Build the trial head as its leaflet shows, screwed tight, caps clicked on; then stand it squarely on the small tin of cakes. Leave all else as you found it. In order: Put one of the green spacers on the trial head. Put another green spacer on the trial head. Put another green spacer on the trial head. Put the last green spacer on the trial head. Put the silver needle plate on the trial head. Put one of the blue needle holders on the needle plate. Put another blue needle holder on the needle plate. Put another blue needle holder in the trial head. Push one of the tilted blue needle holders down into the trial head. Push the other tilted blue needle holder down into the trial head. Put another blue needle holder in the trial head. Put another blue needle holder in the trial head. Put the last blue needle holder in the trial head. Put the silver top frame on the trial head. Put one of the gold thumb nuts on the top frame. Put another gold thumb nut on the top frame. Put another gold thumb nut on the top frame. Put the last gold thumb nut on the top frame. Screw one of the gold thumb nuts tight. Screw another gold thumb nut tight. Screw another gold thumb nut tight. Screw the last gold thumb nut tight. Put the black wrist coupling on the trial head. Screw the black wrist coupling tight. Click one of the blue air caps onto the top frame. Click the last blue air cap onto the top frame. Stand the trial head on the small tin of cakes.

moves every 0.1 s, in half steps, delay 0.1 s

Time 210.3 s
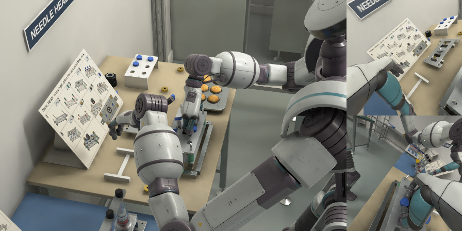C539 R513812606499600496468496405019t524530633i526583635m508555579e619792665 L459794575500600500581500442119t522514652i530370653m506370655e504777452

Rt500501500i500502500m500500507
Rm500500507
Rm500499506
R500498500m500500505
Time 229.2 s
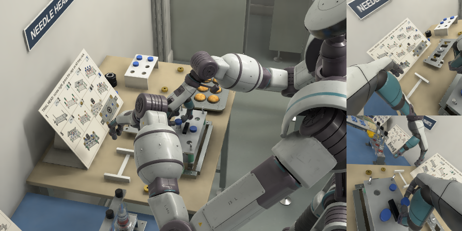C539 R499807610500600501410500456011t525535633i526578636m508555584e618796661 L459794575500600500581500442119t522514652i530370653m506370655e504776452

R498506499497464501500e490488512
R500506500498464499500
R501506498498464499500
R498504499500464500500
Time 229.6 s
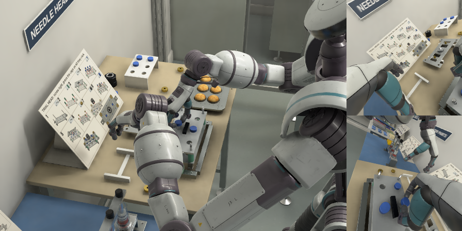C539 R499808610500600500425500433011t525535633i526578636m508555584e616792665 L459794575500600500581500442119t522514652i530370653m506370655e504777452

R498506499500464500500
R499508497500466500500
R499508497498470499500
R498508499499478497500
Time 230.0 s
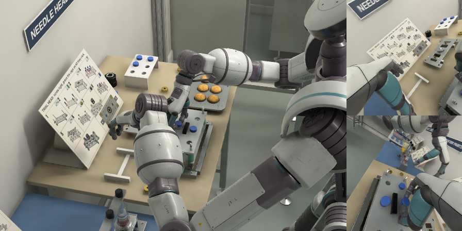C539 R499809609499600500443500418011t524535633i526578636m508555584e612789667 L459794575500600500581500442119t522514652i530370653m506370655e504777452

R498510499
R501512498500498500500
R501508498500498500500
R500504500
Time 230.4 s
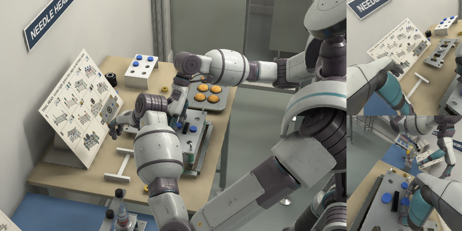C539 R499812609500600500452500412011t524535633i526578636m508555584e610789667 L459794575500600500581500442119t522514652i530370653m506370655e504777452

hold
hold
Ri500496498m500500499
Rt500501500i500498499
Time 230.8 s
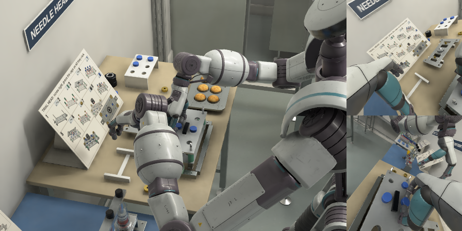C539 R499812609500600500452500412011t524535633i526578636m508555584e609789667 L459794575500600500581500442119t522514652i530370653m506370655e504777452

Rt500499500i501500500m500500501
Ri500501500m500500501
Ri500501500
Rt500499500i500501500
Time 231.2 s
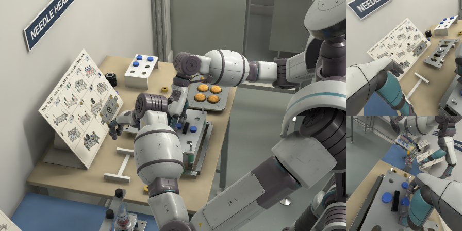C539 R499812609500600500452500412013t524534633i526579636m508555584e609789667 L459794575500600500581500442119t522514652i530370653m506370655e504777452

Rt500498500i500502500
Rt500494500i499506499m500500501
Rt500494501i499507499m500500505
Rt500497500i499505499m500500506
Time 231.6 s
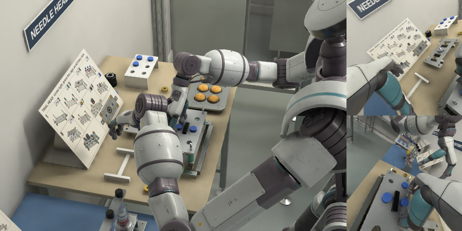C539 R499812609500600500452500412019t524530633i526584636m508555585e609789667 L459794575500600500581500442119t522514652i530370653m506370655e504777452

Rt500501500m500500506
Rm500500504
hold
R500498500t500501500
R500496500m500500501
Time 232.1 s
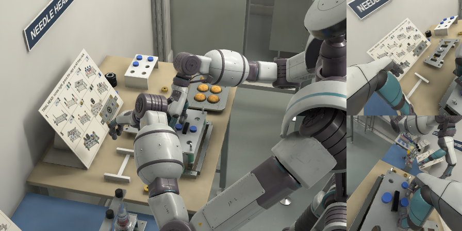C539 R499812609500600500452500412021t524529633i525587635m508554592e609789667 L459794575500600500581500442119t522514652i530370653m506370655e504777452

R500492500
R500486500
R499476502
R497464508500502500500
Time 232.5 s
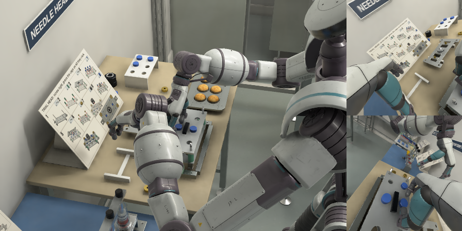C539 R499810609500600500452500412021t524530633i525587635m508554593e609788667 L459794575500600500581500442119t522514652i530370653m506370655e504777452

R487464532500510500500
R475474565500518500500
R464484589499522502500e504486512
R460486598499526502500
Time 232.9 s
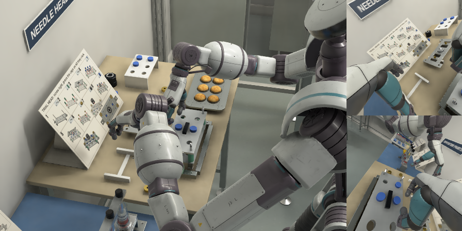C539 R496803616500600500446500416021t524530633i525587635m508554593e608785670 L459794575500600500581500442119t522514652i530370653m506370655e504777452

R460486598499526502500
R460486598500526500500
R460486598502526501500
R460486598501526503500
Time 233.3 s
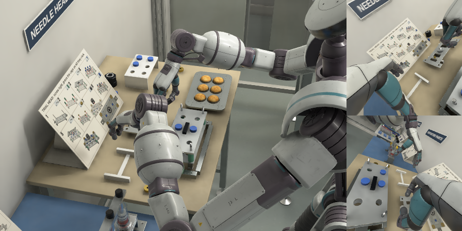C539 R487800638500600499431499428021t524530633i525587635m508554593e607781673 L459794575500600500581500442119t522514652i530370653m506370655e504776452

R460484598501526503500
R460486598502526501500
R459488600502528501500
R458494599501528503500
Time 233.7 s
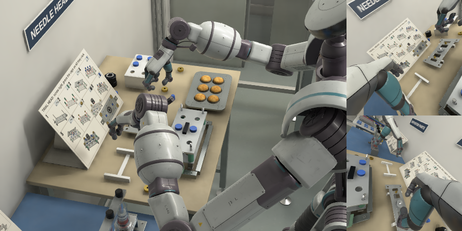C539 R478797659499600499418498442021t524530633i525587635m508554593e604777675 L459794575500600500581500442119t522514652i530370653m506370655e504776452

R458500599501526503500
R460504598502526501500
R460506598503528502500
R459510597503526502500
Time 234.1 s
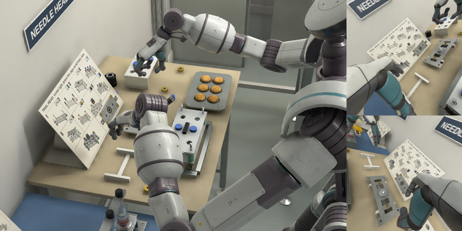C539 R469796681498600498408498460021t524530633i525587635m508554593e598773676 L459794575500600500581500442119t522514652i530370653m506370655e504776452

R459512597501526503500
R458510599501528503500
R458510599503528502500
R457510596503526502500
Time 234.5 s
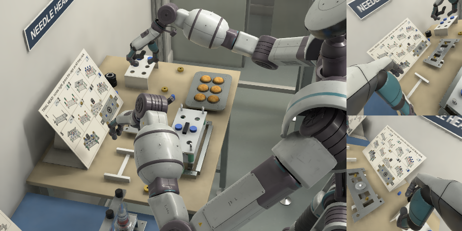C539 R460798702497600498402497479021t524530633i525587635m508554593e589768676 L459794575500600500581500442119t522514652i530370653m506370655e504776452

R459512593503526502500
R461510589503524502500
R467508576503520502500
R475506558504516500500
